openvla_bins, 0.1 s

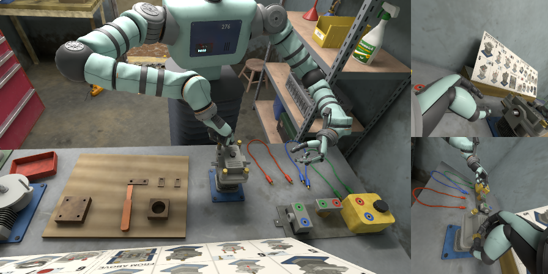R 44 23 704, -7 68 73, 86 42 -30, 1, tips 15 29 89, 16 50 92, 6 36 59. L 282 56 693, -98 20 9, -9 -72 69, 12, tips 13 -22 104, 13 -56 105, 5 -37 62. Base. Camera 678, 6 -69 -72

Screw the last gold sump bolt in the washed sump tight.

128 128 128 126 159 160 0 128 128 128 128 128 128 128 128 127 128 128 128 128 128 128 38 128 128 128 128 128 128 128 128 128 128 128 128
